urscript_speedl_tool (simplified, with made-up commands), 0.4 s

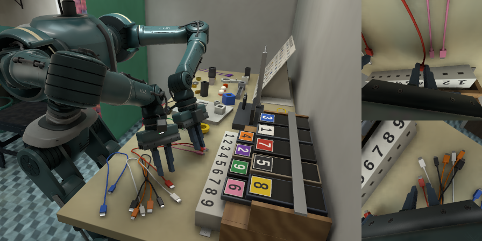R -38 459 607, 21 91 -35, -85 0 -52, 24. L 63 452 727, 30 90 -31, 72 0 70, 11. Base. Camera 503, 0 45 89, 100 -1 0

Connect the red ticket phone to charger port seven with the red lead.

right: speedl(in_tool([0.000, 0.000, 0.000, 0.00, 0.00, 0.00]), a=5)
right: rq_move(199)
left: speedl(in_tool([0.000, -0.003, 0.000, 0.00, 0.00, 0.00]), a=5)
left: rq_move(255)
set_base([0.000, 0.000, 0.000])
